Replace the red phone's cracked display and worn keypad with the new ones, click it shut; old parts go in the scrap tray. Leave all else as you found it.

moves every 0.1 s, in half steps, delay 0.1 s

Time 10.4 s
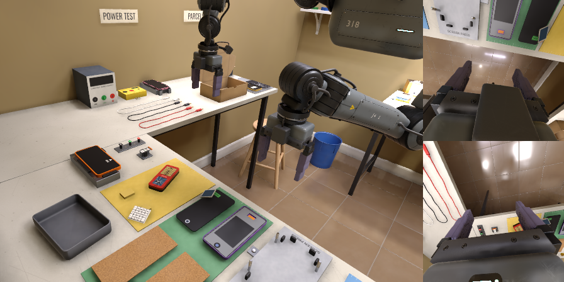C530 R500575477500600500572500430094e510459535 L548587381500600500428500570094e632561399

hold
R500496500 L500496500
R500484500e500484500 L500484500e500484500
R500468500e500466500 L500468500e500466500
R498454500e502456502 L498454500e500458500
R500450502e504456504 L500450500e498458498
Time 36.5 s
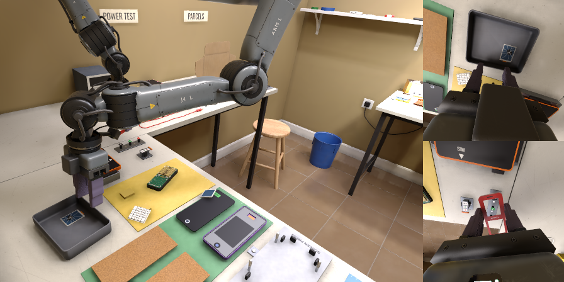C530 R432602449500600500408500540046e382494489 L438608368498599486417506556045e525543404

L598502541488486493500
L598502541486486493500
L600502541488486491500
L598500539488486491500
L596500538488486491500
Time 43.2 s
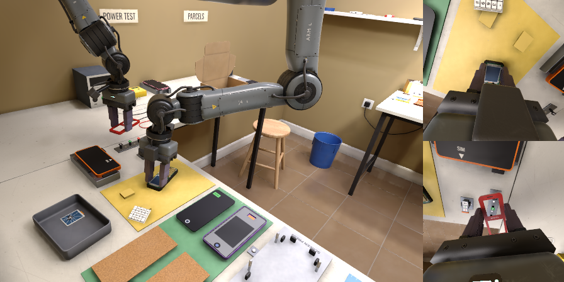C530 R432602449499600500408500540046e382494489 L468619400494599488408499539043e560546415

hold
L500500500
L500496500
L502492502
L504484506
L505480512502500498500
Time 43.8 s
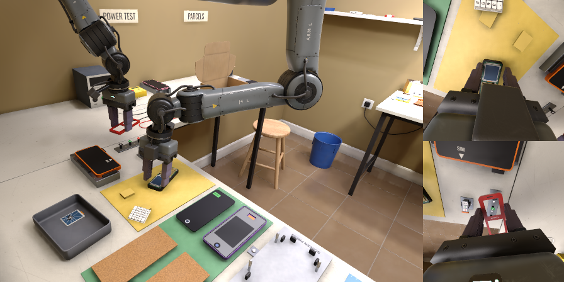C530 R432602449499600500408500540046e382494489 L469618400494599488408499539048e560546415

L511484529508500496500
L516488545512500495500
L522498553512500493500
L520506549512500495500
L514514537510500496500
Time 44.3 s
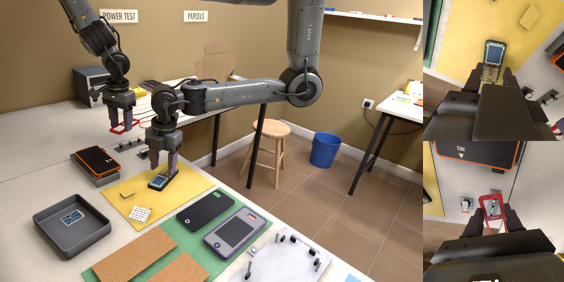C530 R432602449499600500408500540046e382494489 L473615410498600496408500539048e563546421

L509520522
L504518508502500498500
L502512502
L500506500
hold
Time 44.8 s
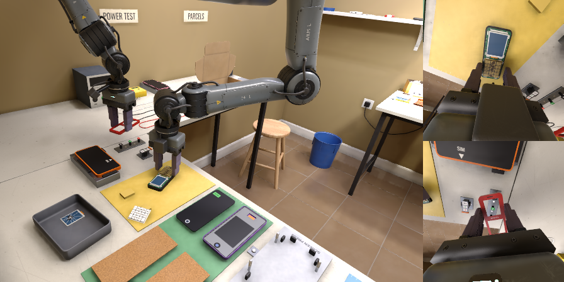C530 R432602449499600500408500540046e382494489 L474619415500600500408500539048e563546425

hold
hold
L498500500500500500483
hold
L500500500
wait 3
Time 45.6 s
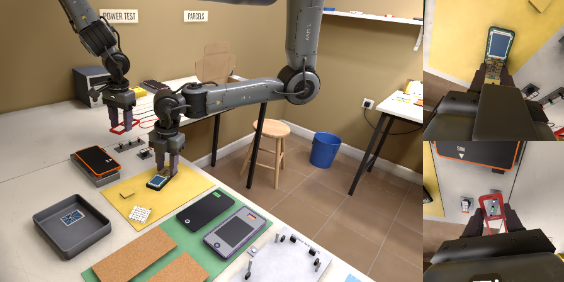C530 R432602449499600500408500540046e382494489 L474619415500600500408500539035e563546425

L500498500
L500494500500500500496
L500486500
L500476498
L491464486
L476454465500504500500
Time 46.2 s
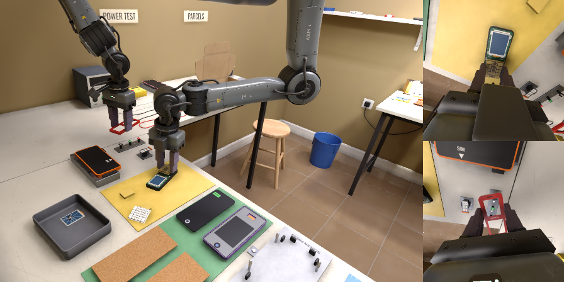C530 R432602449500600500408500540046e382494489 L474616414500600500408500539034e563546425

L456458444500508500500
L447478428500510500500
L444492419500510500500
L442498419500510500500
L442498419498512500500
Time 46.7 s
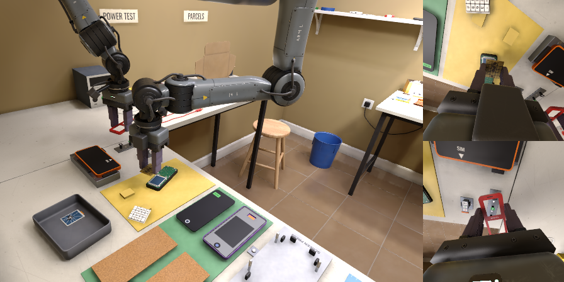C530 R432602449499600500408499540046e382494489 L463608398500600501411500545034e550548424

L442498417498512500500
L442500417500510500500
L442500417500510502500
L442500419498512502500
L444502419498512500500
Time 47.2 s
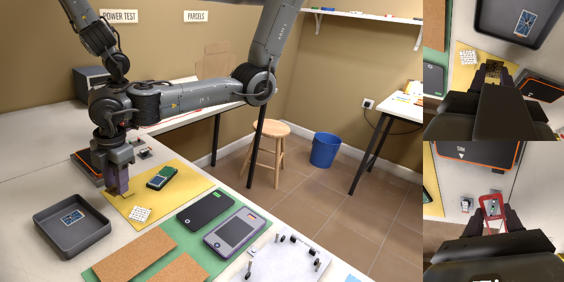C530 R432602449499600500408499540046e382494489 L447608376500600501416500554034e528545414

L449516428500510500500
L459538440500506500500
L474550463500504502500
L487546483498504502500
L498538496
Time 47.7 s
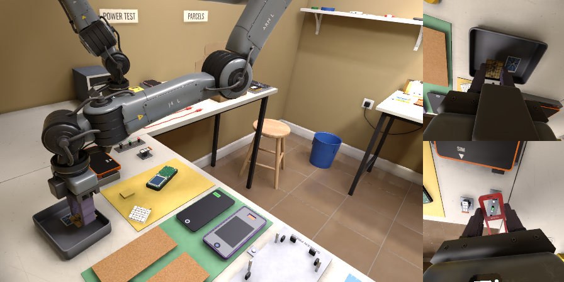C530 R431602449499600500408499540046e382494489 L434615358500600501421500561034e511536400

L500526498500500500500
L502516500
L500506500
hold
hold
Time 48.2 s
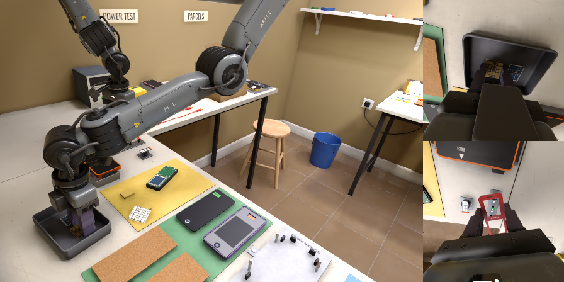C530 R432602449500600500408500540046e382494489 L434621357500600500421500562034e508534398

L500500500500500500521
hold
hold
hold
hold
hold
